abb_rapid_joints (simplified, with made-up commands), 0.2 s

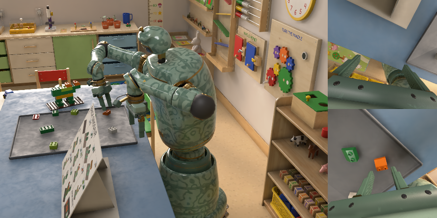R joints 122 59 -100 133 -100 95 91, 391 -191 51, -17 18 -97, -74 -67 0, 45. L joints 162 70 -118 131 158 -119 99, 393 300 163, 0 0 -100, 0 -100 0, 110. Torso joints 152. Base. Camera 819 1597 893, -35 -83 -43, -92 39 0
T_ROB_R: MoveAbsJ [122.5,59.2,-100.4,132.8,-99.6,95.0,90.7], v10, fine, tool0;
T_ROB_R: g_MoveTo 44.6;
T_ROB_L: MoveAbsJ [162.5,70.4,-118.3,131.0,158.4,-119.4,98.5], v10, fine, tool0;
T_ROB_L: g_MoveTo 110.0;
Set_torso [152.4];
Set_base [0.0,0.0,0.0];

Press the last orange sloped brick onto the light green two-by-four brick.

T_ROB_R: MoveAbsJ [121.1,59.6,-101.3,132.4,-101.0,94.1,90.2], v60, fine, tool0;
